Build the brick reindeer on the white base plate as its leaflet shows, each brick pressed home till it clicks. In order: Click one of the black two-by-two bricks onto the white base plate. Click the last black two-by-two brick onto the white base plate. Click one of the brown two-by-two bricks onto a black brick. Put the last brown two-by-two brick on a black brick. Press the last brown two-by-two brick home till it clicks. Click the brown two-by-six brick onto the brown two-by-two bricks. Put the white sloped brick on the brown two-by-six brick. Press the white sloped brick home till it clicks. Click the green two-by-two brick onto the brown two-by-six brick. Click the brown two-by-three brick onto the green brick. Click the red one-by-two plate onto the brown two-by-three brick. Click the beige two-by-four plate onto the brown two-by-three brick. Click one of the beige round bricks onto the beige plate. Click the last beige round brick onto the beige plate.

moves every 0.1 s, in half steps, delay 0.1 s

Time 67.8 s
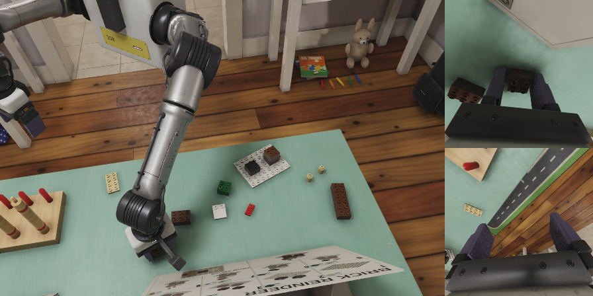C551 R372656400500600500414500552094e329628467 L455700337500600500415500448038e481616404

hold
L500500500
hold
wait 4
L504478504e518492505
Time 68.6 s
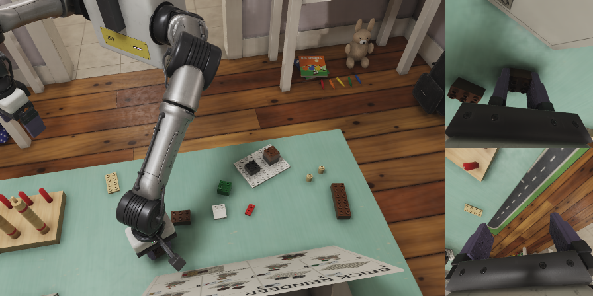C551 R372656400500600500414500552094e329628467 L455700336500600500415500448030e481616404

L513458512e539484514
L535450530e573478528
L556456552e602482540
L573470567e610482549
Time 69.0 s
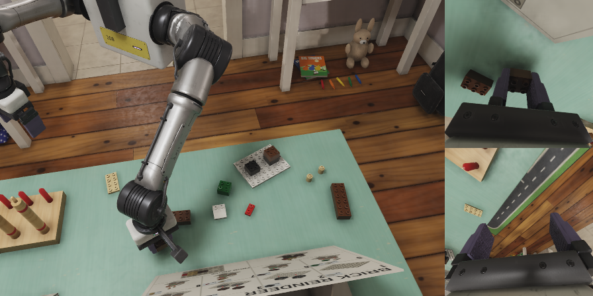C551 R372656400500600500414500552094e329628467 L458694339500600499415500448030e489613407

L575486572
L576496574
L576498574
L578498575e585496566
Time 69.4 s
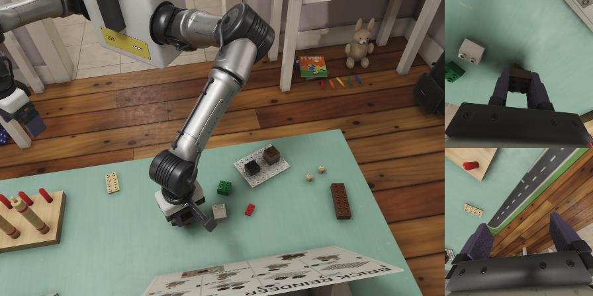C551 R372656400500600500414500552094e329628467 L473689354500600499415499448030e511609418

L581498576e581498570
L581500576e574498574
L578500575e562492576
L578500575e549482577
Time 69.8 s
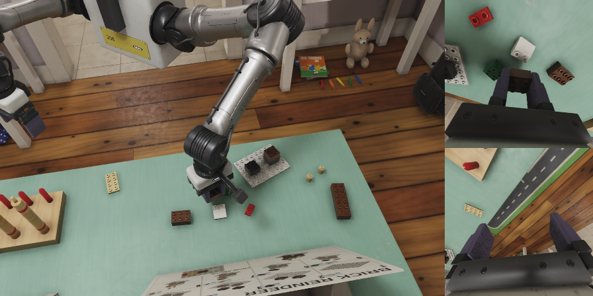C551 R372656400500600500414500552094e329628467 L489689369500600499415499448030e529609433

L579498574501500499500e538472579
L578502570e527470575
L573506567e519472569
L556512552
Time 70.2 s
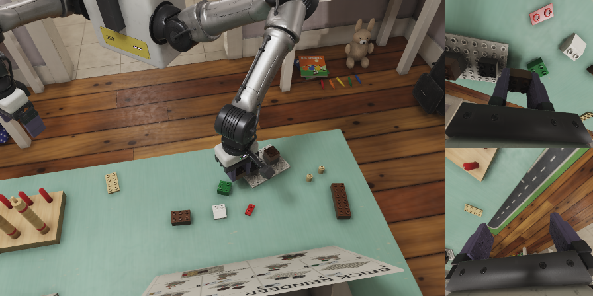C551 R372656400500600500414500552094e329628467 L505689384500600499414499448030e537604449

L536518535
L517516517
L507508505
hold
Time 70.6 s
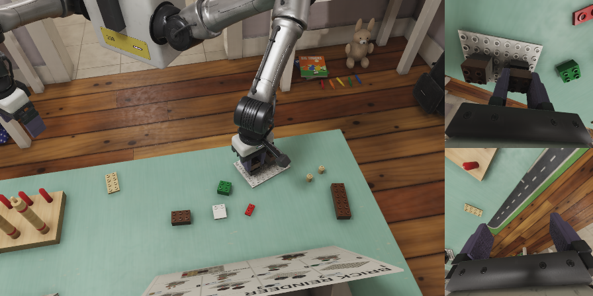C551 R372656400500600500414500552094e329628467 L514692392500600499415500448030e540602456

hold
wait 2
L499502499
hold
L500502500
